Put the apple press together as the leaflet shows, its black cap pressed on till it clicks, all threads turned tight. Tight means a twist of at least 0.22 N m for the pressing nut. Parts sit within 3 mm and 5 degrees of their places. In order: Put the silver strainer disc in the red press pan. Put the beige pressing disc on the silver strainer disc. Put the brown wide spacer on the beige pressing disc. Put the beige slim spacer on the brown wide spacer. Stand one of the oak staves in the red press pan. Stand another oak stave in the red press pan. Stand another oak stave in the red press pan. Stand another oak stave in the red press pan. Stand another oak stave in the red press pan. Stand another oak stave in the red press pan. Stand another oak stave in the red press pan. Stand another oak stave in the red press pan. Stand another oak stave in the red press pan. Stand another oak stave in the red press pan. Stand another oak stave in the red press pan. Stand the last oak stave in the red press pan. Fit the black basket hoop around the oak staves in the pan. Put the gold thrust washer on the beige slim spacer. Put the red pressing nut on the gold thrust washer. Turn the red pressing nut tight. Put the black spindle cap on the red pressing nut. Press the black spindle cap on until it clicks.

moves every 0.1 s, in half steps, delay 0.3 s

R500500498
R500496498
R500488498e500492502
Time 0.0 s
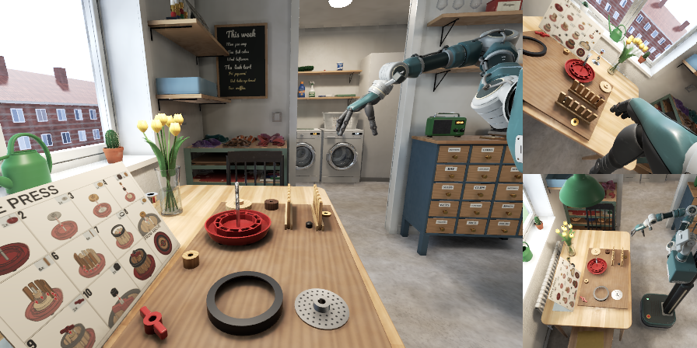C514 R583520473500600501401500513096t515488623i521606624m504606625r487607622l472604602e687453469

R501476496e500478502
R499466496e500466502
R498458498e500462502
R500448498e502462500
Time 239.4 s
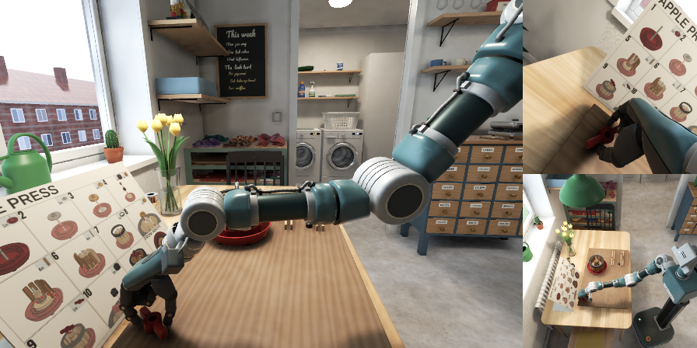C514 R448591343501600500400501502025t515519625i516574625m506543575r490540566l479539560e554535355

Rt500505500
Rt500505500i500495500
Rt499505500i499495500
Rt499500500i499495500
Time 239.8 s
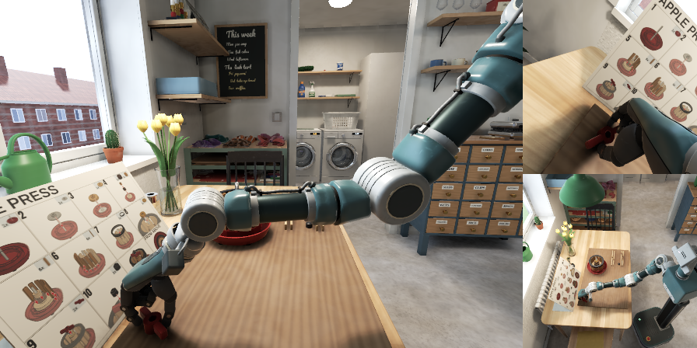C514 R448591343500600500400500502019t515523625i516570625m506543574r490540566l479539560e554535355

Rt500501500i500499500
Rt502517495i503484495m500500498r500500499l500500498
Rt504533488i506471488m500500497r500500497l501500497
Rt505543480i507461479m500500497
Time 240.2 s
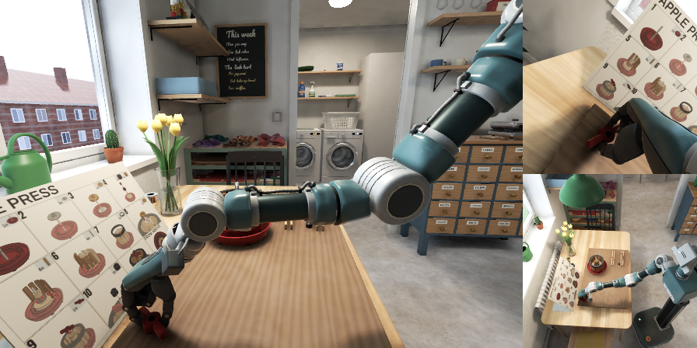C514 R448591343500600500400500502016t515524625i515567626m506543574r490540566l479539560e554535355

R504494503m500500497r500500497l501501497
R509474518500496500500i508461479m500500497r500500497
R514454537500492500500m500500497l500500498
R522446562500486502500m500500497r500500497l500500498
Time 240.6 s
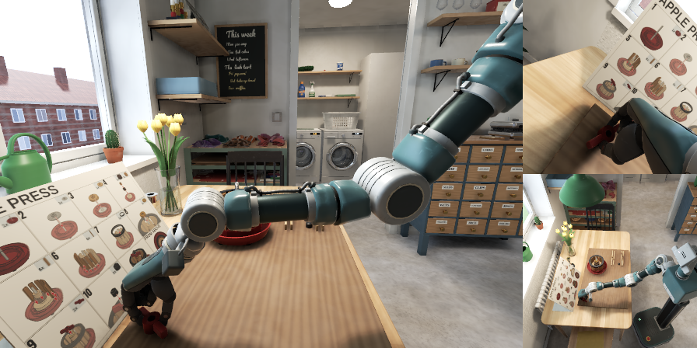C514 R448591344500600500400500502011t515528624i515565625m507543571r490540563l479539557e555535355

R530446586500482502500
R535448597500480500500m500500497r500500497l500501498
R533448597500480500500
R531448594500480500500m500500497r500501497l500501498
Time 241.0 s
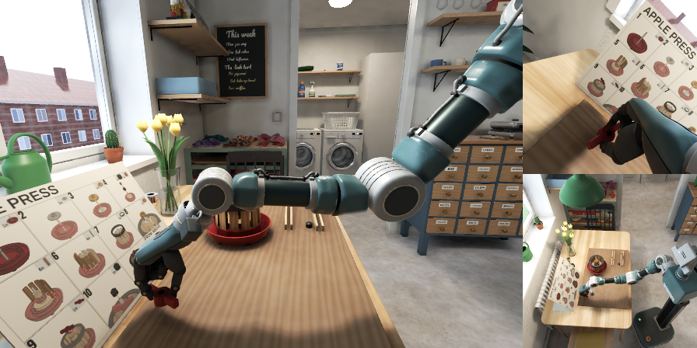C514 R453581356500600500400500493011t515528624i516565625m507544568r490540560l479540554e559537366

R533448595500480500500
R533448595500480500500
R533448595500480498500t506540481m500501498r499501499l500501499
R533448595500480498500
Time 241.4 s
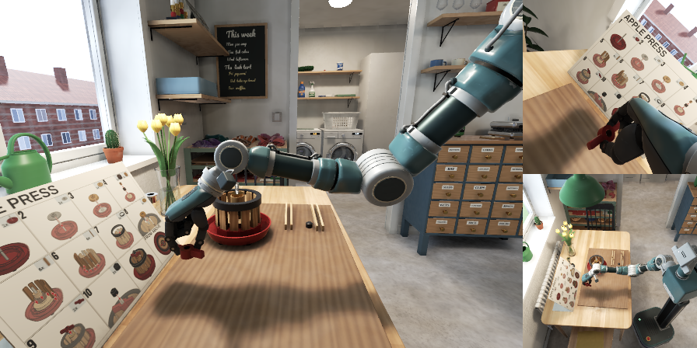C514 R459570377500600500402500478011t515528624i516565625m507544564r490541557l478541552e564535382

R533448595500480500500
R535450595500480500500r500502499
R535450595500480500500
R533448595500480500500
